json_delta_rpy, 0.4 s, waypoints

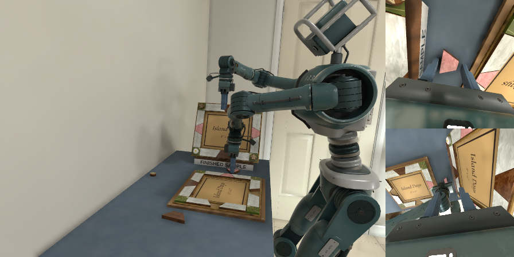R 458 -167 308, 0 0 -100, -1 -100 0, 44. L 392 -115 22, 0 1 -100, -3 100 1, 54. Base. Camera 278 1117 430, 25 -95 -18, -97 -26 4

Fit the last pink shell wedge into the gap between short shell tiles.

{"right": {"position": {"x": -0.4, "y": 0.2, "z": -0.1}, "rotation": {"roll": -0.1, "pitch": -0.1, "yaw": 0.0}}, "left": {"position": {"x": -0.7, "y": -0.4, "z": -4.7}, "rotation": {"roll": -0.2, "pitch": -0.3, "yaw": 0.8}, "grip": 0.28}, "base": {"forward": 0.2, "left": 0.2, "turn_left": 0.0}}
